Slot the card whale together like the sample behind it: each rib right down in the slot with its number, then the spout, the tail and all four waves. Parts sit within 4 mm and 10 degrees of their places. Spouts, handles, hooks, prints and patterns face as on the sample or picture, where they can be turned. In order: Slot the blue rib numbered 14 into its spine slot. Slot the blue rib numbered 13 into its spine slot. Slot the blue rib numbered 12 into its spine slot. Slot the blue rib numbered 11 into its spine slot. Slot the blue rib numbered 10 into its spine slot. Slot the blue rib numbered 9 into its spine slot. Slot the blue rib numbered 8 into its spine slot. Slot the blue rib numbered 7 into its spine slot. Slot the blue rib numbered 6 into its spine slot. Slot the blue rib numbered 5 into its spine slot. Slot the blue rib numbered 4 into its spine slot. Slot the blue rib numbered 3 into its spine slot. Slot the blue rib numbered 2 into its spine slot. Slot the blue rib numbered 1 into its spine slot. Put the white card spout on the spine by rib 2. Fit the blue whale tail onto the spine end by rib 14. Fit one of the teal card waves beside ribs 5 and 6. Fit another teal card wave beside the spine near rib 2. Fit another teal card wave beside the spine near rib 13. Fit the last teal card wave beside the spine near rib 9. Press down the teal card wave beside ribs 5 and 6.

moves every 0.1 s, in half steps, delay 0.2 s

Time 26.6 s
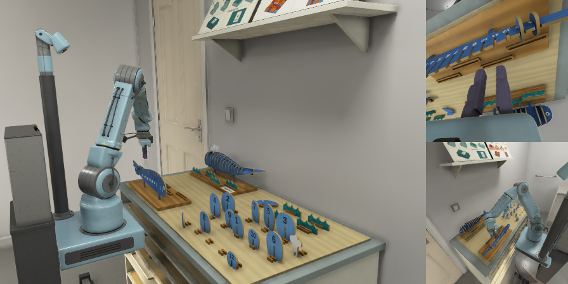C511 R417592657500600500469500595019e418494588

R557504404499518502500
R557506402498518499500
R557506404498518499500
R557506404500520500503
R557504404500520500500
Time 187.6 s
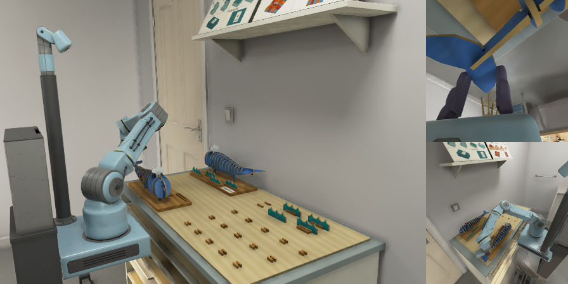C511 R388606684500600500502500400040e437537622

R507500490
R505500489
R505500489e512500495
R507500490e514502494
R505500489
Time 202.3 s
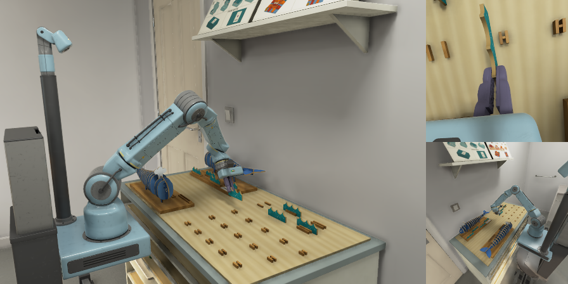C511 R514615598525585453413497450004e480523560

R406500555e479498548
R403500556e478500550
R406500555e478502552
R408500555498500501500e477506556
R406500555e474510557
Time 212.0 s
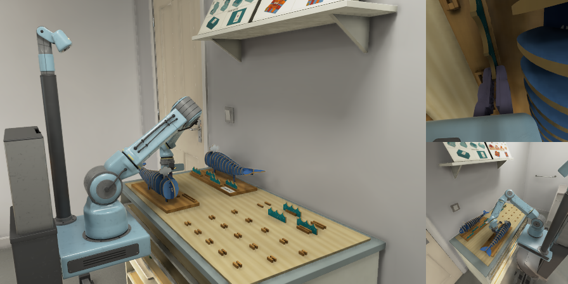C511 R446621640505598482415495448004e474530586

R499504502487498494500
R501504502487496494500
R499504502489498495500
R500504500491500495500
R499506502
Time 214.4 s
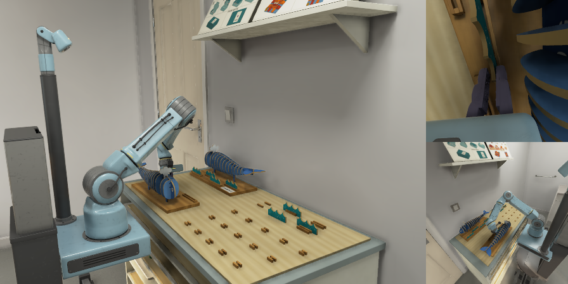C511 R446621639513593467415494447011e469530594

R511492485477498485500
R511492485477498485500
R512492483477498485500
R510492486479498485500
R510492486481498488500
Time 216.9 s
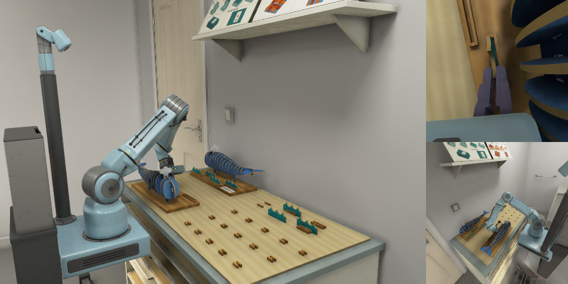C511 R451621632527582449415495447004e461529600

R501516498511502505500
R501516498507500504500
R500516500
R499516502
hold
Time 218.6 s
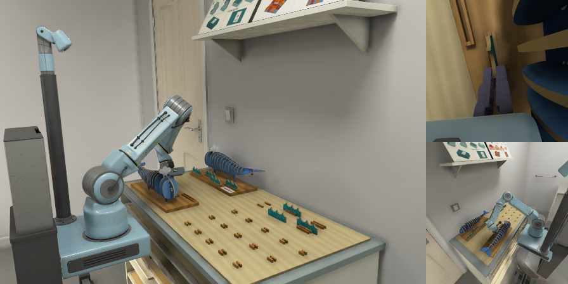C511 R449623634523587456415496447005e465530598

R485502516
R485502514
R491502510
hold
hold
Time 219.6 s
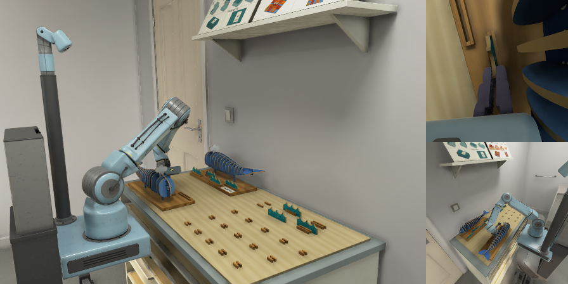C511 R445623638523587457415496447007e463531601

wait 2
R498498499
R498492499
R498474499
R502456499
R510438495
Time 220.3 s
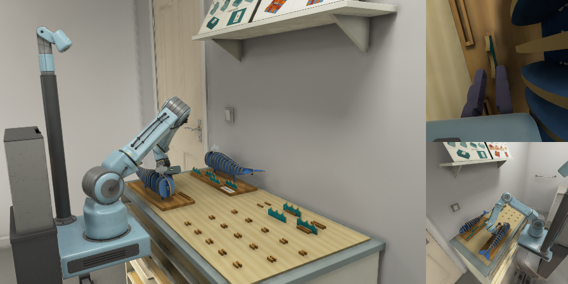C511 R445622637523587457415496447016e462529600

R521432487504502501500e498454453
R547446470505502504500e516460436
R575472452505500504503e529468425
R586492445505500504500e533478426
R589500442506500502503e533484426
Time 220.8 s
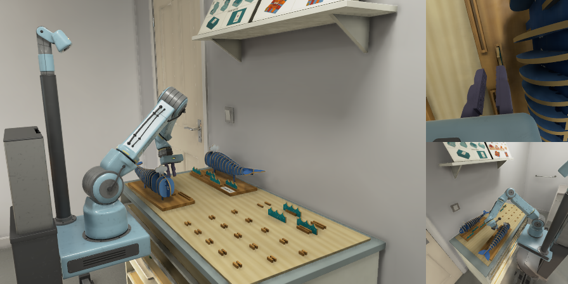C511 R451608634521589459415496448016e462520590

R589506442506500502500
R589506442506500502500
R589506442506500502500
R588506443505500504500e526500435
R588506443505502504500e526504437
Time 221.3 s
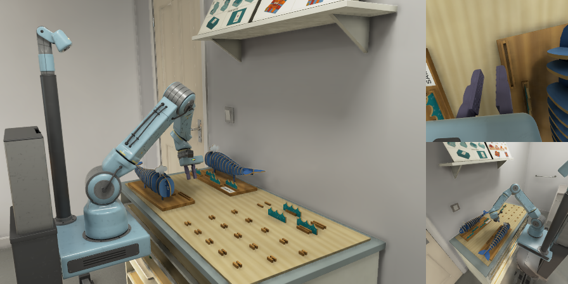C511 R475607618519591464415497448020e470515570

R589506442506502502503e523504440
R589506442506500502500e520506441
R589506442506500502500e519510443
R589506442506500502500e521514446
R587504443506500502500e520516450
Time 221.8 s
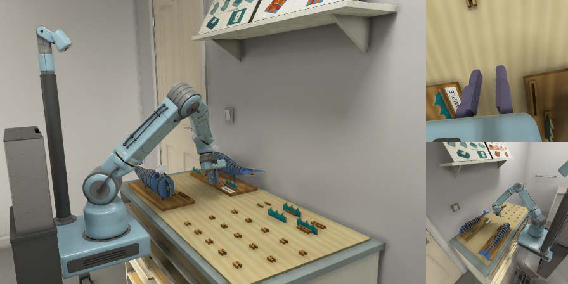C511 R502609601516594469415497448023e477517550

R587506443506500502500e520518454
R589506442506502502500e520522456
R586506445506502502500e521526460
R586506445506500502500e522528463
R587506443506500502500e523530465
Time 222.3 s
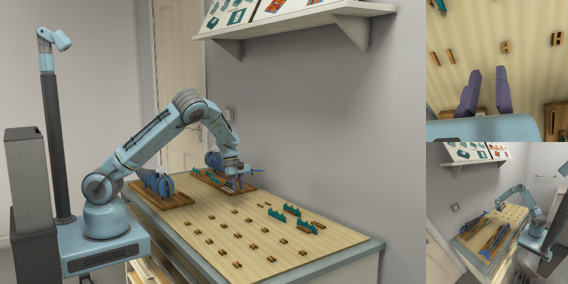C511 R524610587514596474414498449023e482521539

R589508442506500502500e525536468
R584512444506500502500e525540472
R576516450504500499500e525542479
R560526462504500499500
R536530478504500501500
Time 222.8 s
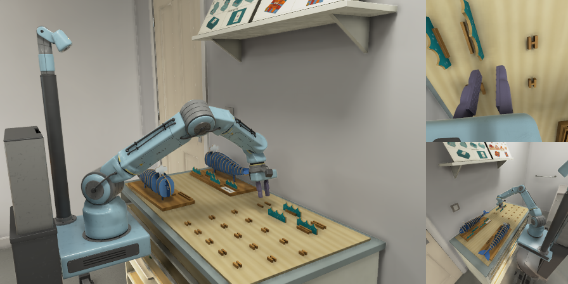C511 R548613571511597479414499449023e489531530

R516520490
hold
hold
R500500500
R502504501
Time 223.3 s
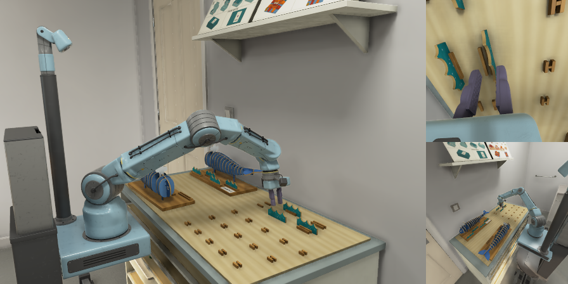C511 R557618566511598482414500449023e493538528

R506518500
R510536501
R510546503
R507542504
R506528502
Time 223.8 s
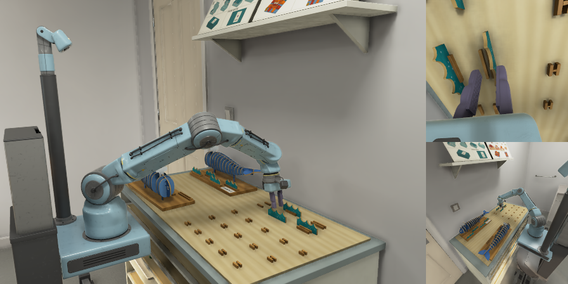C511 R558622566511598482414500449023e494540528

R504512501
hold
R499502502
R500502500501500498477
hold
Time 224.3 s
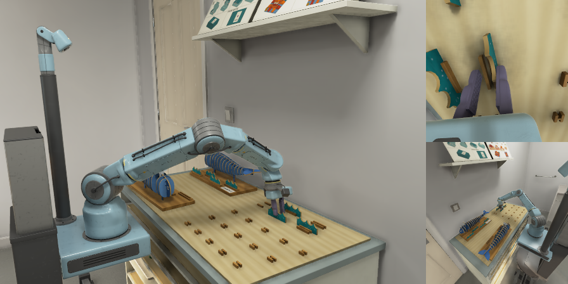C511 R559628566511598482414500449023e496544530

hold
hold
hold
hold
hold
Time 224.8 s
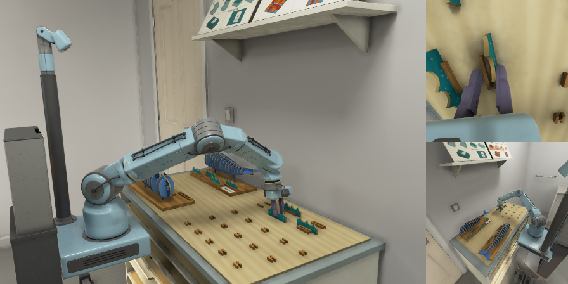C511 R559628566511598482414501449019e496544529

hold
R500496500
R500478500
R495458503
R474444517e482462499
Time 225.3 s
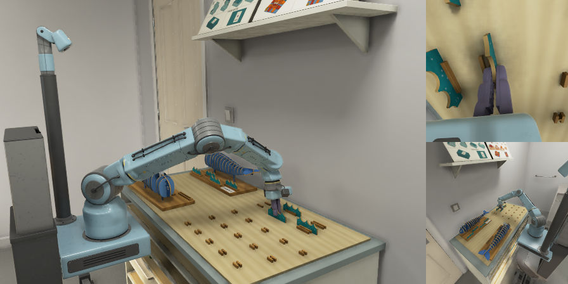C511 R559628566511598482414501449005e496544529

R448444532498500501500
R426462542
R411480552498500501500
R410494556e478464518
R407498559498498501500e481470521
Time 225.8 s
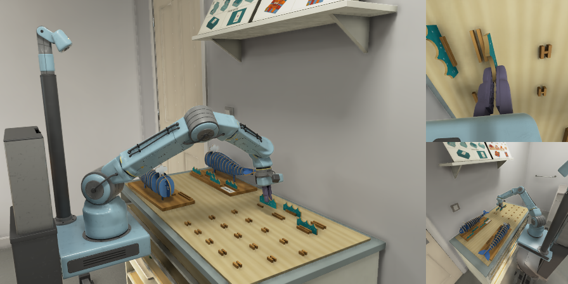C511 R549616573511598481414500449005e490533530

R405500557e482472526
R408498555e482474530
R407498557498500501500e483478535
R410498556
R410500556
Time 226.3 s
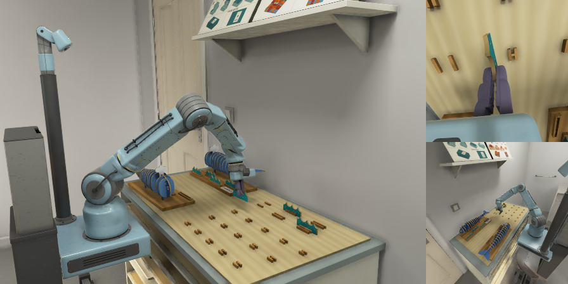C511 R523615588511597479415499448005e484524537

R407498557498498501500
R407498557e485490548
R408500555e488496546
R408500555498500501500e486496552
R408498555e486498559
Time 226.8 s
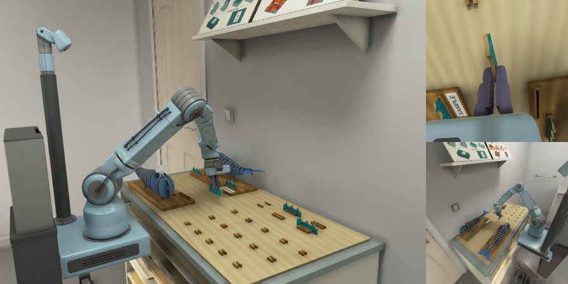C511 R498614603512597477415497447005e480519549

R410504556498498501500e488502561
R418510550e489510562
R436522539498500499500e494516553
R459526523498500499500
R480520511
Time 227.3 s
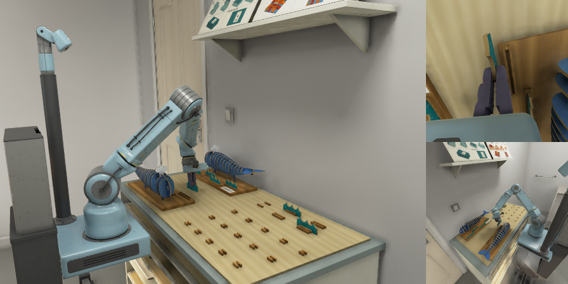C511 R473615618511596475416496446005e476519565

hold
hold
hold
R500500500499500502500
R500502500496500507500
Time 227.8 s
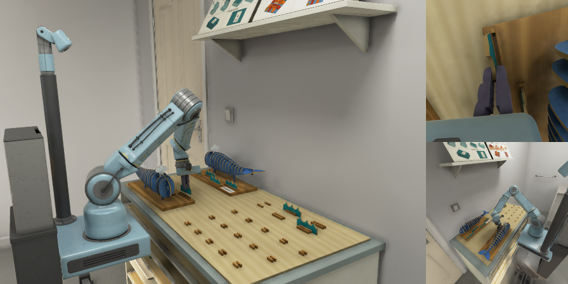C511 R467619621512596474416496446005e476522571

R500504500490500512500
R500506500486500517500
R500506500483500520500
R500506500484498518500
R500506500487498515500
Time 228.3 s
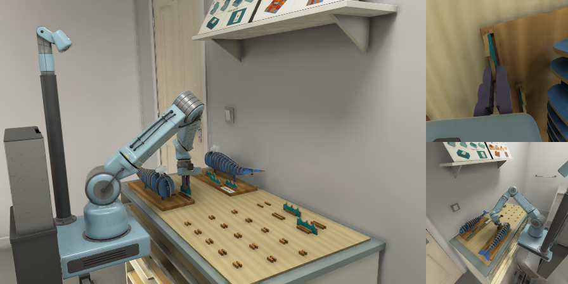C511 R467620621504595468417485447004e478525572

R498504499493500508500
R500504500
R500504500
hold
R504502501
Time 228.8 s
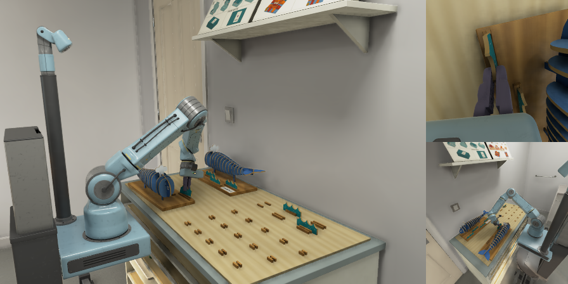C511 R467621621493591460419471449005e480529575

R503502503
R503502503501500498500
R503502505502500492500
R499504504506500487500
R493504502510500482500e493486496
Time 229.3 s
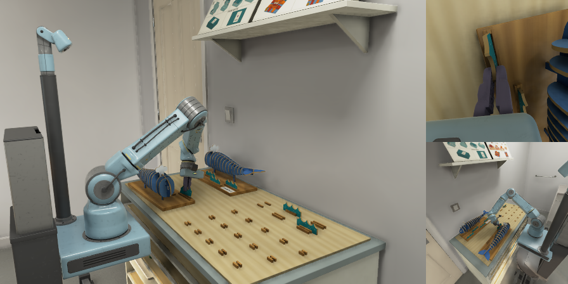C511 R468621621493591460419471448004e480530575

R491504501512500481500
R491506501514500483500
R494508500514500488500
R494510498513500491500
R497512497516500496500
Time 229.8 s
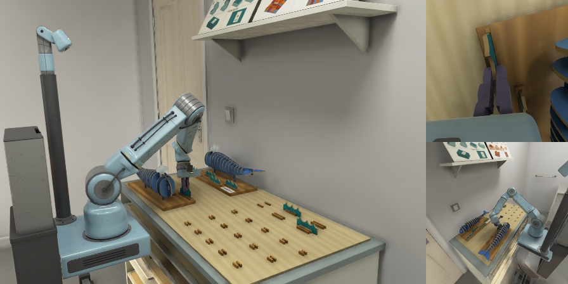C511 R467622622508594468416489447005e477526575

R497514495516500503500
R497514495511500504500
R497516497
R499516498
hold
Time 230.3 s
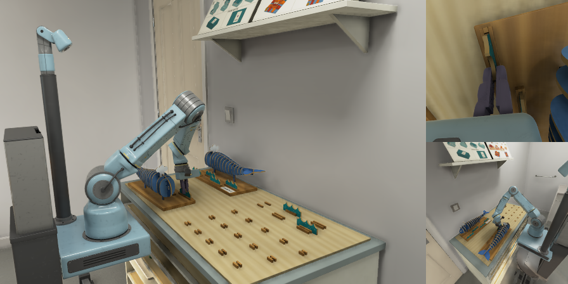C511 R466624621512597480416499446005e478524570

hold
R499506498499500502507
R497502497499500502510
R497500497
hold
hold
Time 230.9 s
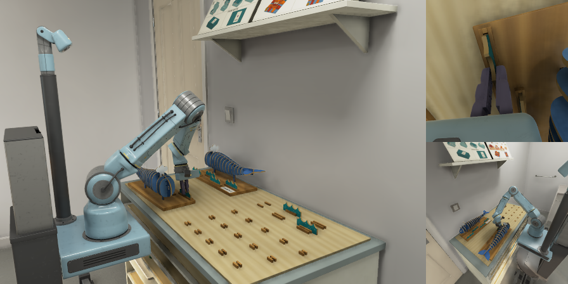C511 R466625621511597480416499446016e478524570

hold
R500498500
R498492499
R498474499
R501456498e488476478
R507438498
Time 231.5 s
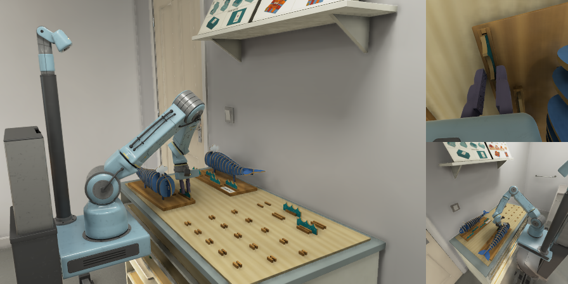C511 R466623621511597480416499446016e478524570

R519432493500502500500
R546446481498502499500
R577466467498502499503
R593488462498502499500e513502456
R598500461497500497503e521512460
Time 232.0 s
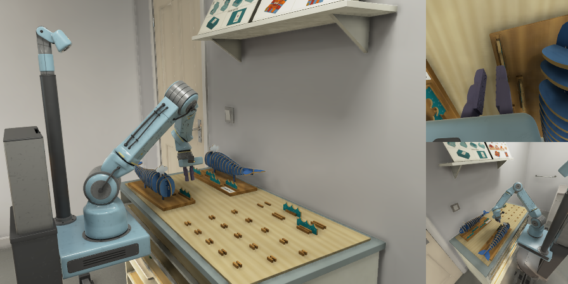C511 R473608618511597480415499447016e473515561

R598506461497500497500e521514467
R596506460e520514470
R594506460499502498500e521516473
R596506460497502497500e522520477
R596506460
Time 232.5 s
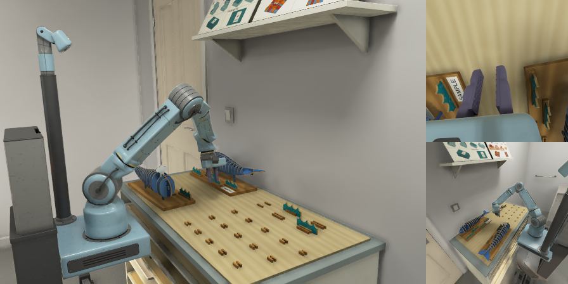C511 R499608607512597478415499447021e477517551

R593506462499500498503
R596506460499502498500
R598506461497502497500
R596506460e526534491
R593506462497500497500e528536492
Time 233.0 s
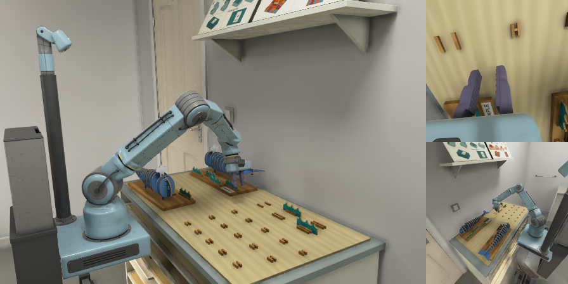C511 R529610595514596475414499449024e485525545

R596506458e528540496
R595506462499502498500e527542502
R593506462497502497500e527546506
R595506462
R592512465497500497500
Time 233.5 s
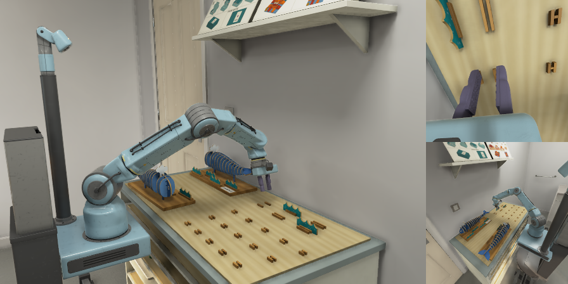C511 R552611585515595474413500450024e491533544

R583518467
R562524475
R538528485499500498500
R517520493
hold
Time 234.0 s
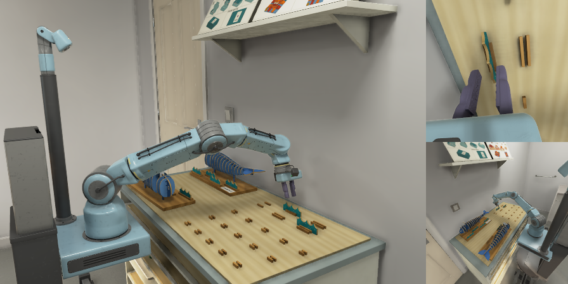C511 R573616577515595472413500451024e498549549

hold
R503520503500502500500
R506538506
R508546507
R507542504
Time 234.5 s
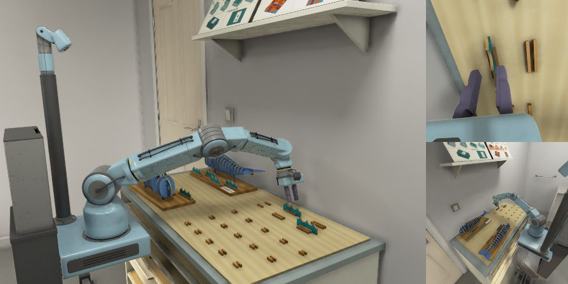C511 R575620577516595472413500451024e499552550

R504528501
R502512501
hold
hold
R500500500500500500476
